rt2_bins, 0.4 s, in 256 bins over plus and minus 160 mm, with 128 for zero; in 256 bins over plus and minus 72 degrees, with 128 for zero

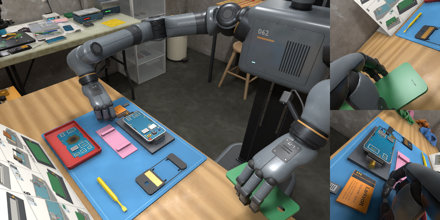R 580 -380 805, -1 -1 -100, 23 97 -2, 1, tips 17 32 108, 25 56 109, 6 44 69, -13 41 61. L 570 164 911, -1 1 -100, -94 34 1, 67, tips 17 -6 124, 28 -90 125, 6 -90 125, -16 -90 121. Camera 933 226 1355, -58 -54 -61, -67 74 -1

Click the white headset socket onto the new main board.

0 126 135 151 128 128 128 255 128 128 128 128 128 128 128 128 126 128 129 126 128 128 128 128 128 128 117 128 128 128 127 128 128 128 128 128 128 128 128
